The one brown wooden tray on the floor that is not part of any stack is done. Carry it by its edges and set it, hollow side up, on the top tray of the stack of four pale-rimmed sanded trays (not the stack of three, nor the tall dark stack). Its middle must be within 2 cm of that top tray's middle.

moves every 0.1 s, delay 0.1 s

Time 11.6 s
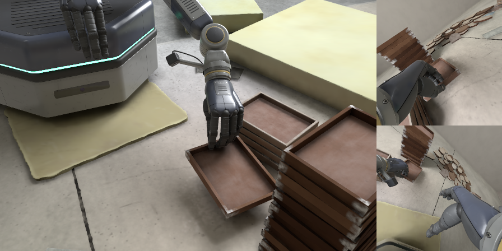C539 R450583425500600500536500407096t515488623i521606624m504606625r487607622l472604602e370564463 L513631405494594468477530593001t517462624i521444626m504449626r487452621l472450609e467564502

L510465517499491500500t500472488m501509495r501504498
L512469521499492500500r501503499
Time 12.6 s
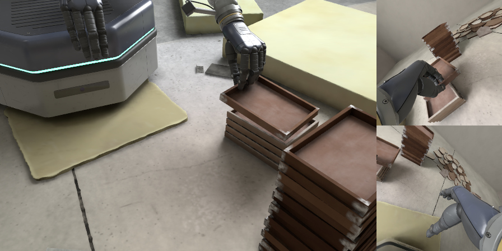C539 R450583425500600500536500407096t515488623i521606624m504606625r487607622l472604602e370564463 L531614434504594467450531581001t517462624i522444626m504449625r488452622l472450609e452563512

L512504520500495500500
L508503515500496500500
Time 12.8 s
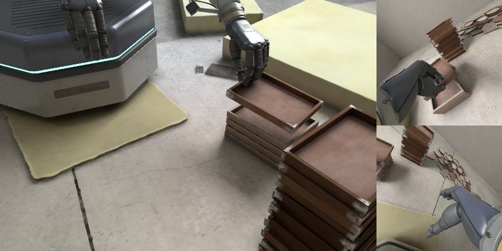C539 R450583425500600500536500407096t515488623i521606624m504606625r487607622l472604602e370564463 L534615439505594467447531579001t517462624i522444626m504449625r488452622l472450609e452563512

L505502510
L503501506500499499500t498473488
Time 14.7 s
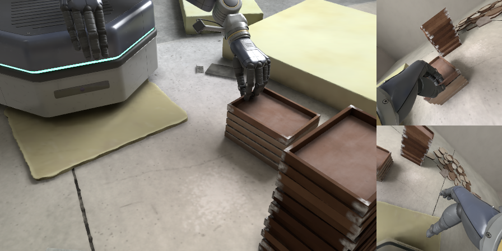C539 R450583425500600500536500407096t515488623i521606624m504606625r487607622l472604602e370564463 L535629442504594467454531583001t517463625i522445626m504449625r488453622l472450609e457564508

hold
L499500500500500501500t498486495i499509497m501505498r500502499
Lt501500500i500501500m500501500r500501500
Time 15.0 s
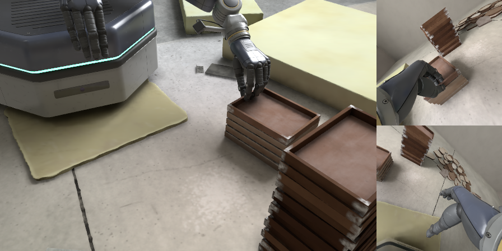C539 R450583425500600500536500407096t515488623i521606624m504606625r487607622l472604602e370564463 L535629442504594467454531583001t517463625i522445626m504449625r488452622l472450609e457564508

Lt500501500i500498500m500498500r500498500l500498500
Lt500502500i500497500m500497500r500497500l500497500
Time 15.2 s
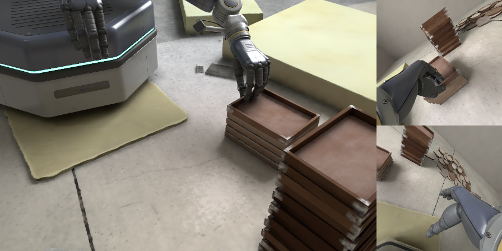C539 R450583425500600500536500407096t515488623i521606624m504606625r487607622l472604602e370564463 L535629442503594467454531583004t517465625i522444626m504449625r488452622l473450609e457564508

Lt499503500i500496500m500496500r500495500l500495500
L500499500t499507500i500493500m500489500r501492500l499489500
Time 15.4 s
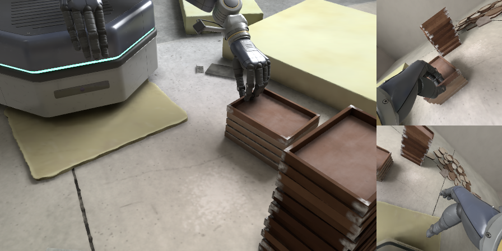C539 R450583425500600500536500407096t515488623i521606624m504606625r487607622l472604602e370564463 L535629442503594467454531583007t517466625i522441626m504446625r488449622l473447609e457564508

L500498500t499514500i500486500m500483500r500481501l500481500
L500496500t499519500i499480500m500481500r500474500l500474500
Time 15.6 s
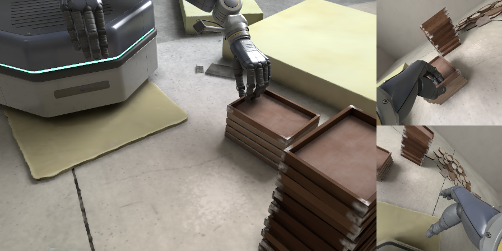C539 R450583425500600500536500407096t515488623i521606624m504606625r487607622l472604602e370564463 L535629442503594467454531583022t516473625i522435626m504437625r488441622l472437610e457564508

L500492500t499517499i499482499m500480500l500479500
L499486500r500488499l501487499
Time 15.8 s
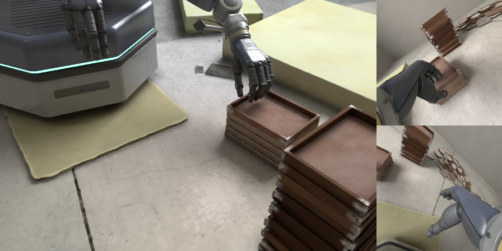C539 R450583425500600500536500407096t515488623i521606624m504606625r487607622l472604602e370564463 L535628442503594467454531583042t516482625i522424626m504427625r488427622l472423610e457564508

L499476501r500493500l501494499
L498468503i500499500
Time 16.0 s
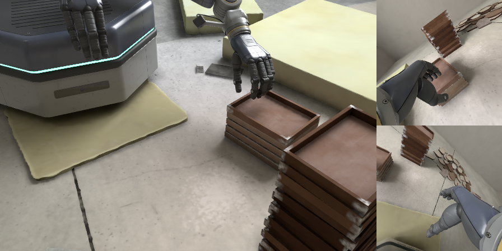C539 R450583425500600500536500407096t515488623i521606624m504606625r487607622l472604602e370564463 L535625442503594467454530583056t515489624i521418625m504418625r488420622l472416609e456564508

L494460506l500499500
L491457508
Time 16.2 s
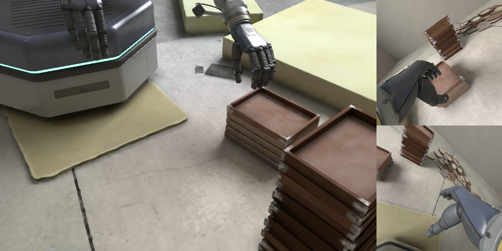C539 R450583425500600500536500407096t515488623i521606624m504606625r487607622l472604602e370564463 L535617443503594467454530583057t515489624i521417625m504417625r488417622l473415609e454564510

L488461510
L487468511
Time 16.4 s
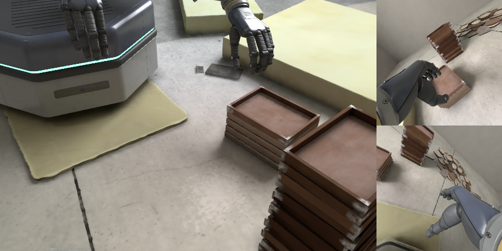C539 R450583425500600500536500407096t515488623i521606624m504606625r487607622l472604602e370564463 L531606445503594467454531583058t515490624i521417625m504417625r488417622l473414609e449562513

L490478509
L493486507
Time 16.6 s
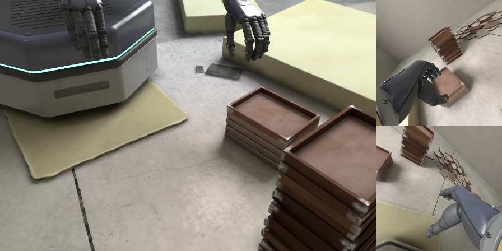C539 R450583425500600500536500407096t515488623i521606624m504606625r487607622l472604602e370564463 L530601447503594467454531583058t515490624i521417625m504417625r488417622l473414609e448562514

L496493504
hold
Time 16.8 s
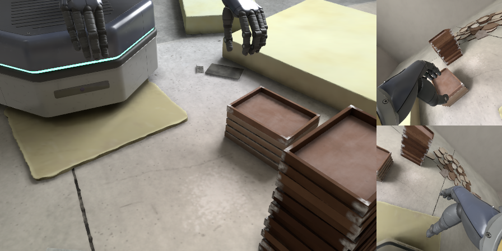C539 R450583425500600500536500407096t515488623i521606624m504606625r487607622l472604602e370564463 L528599449503594467454531583058t515490624i521417625m504417625r488417622l473414609e446561515

hold
hold
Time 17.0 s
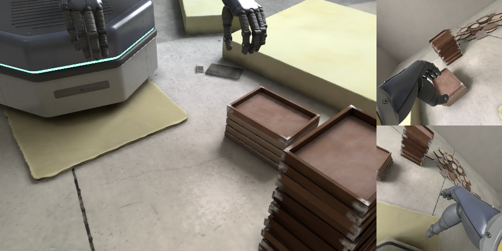C539 R450583425500600500536500407096t515488623i521606624m504606625r487607622l472604602e370564463 L528599449503594467454530583058t515490624i521417625m504417625r488417622l473414609e446561515

hold
hold
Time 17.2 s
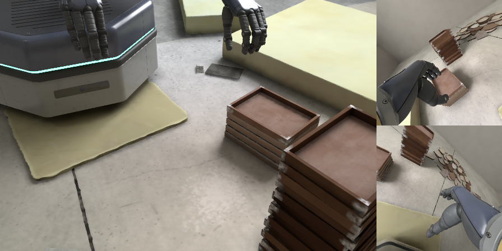C539 R450583425500600500536500407096t515488623i521606624m504606625r487607622l472604602e370564463 L528599449503594467454530583058t515490624i521417625m504417625r488417622l473414609e446561515

hold
hold
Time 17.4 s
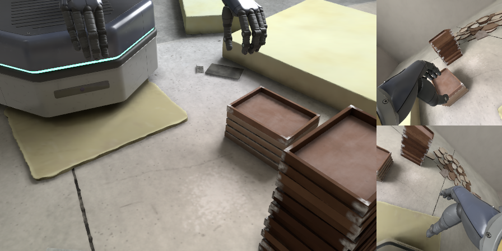C539 R450583425500600500536500407096t515488623i521606624m504606625r487607622l472604602e370564463 L528599449503594467454530583058t515490624i521417625m504417625r488417622l473414609e446561515

hold
hold
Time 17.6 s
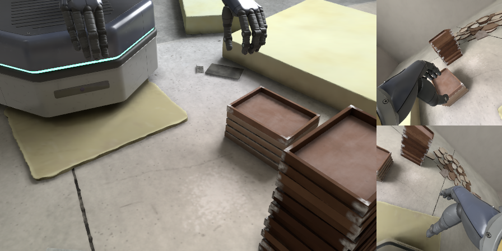C539 R450583425500600500536500407096t515488623i521606624m504606625r487607622l472604602e370564463 L528599449503594467454530583058t515490624i521417625m504417625r488417622l473414609e446561515

done
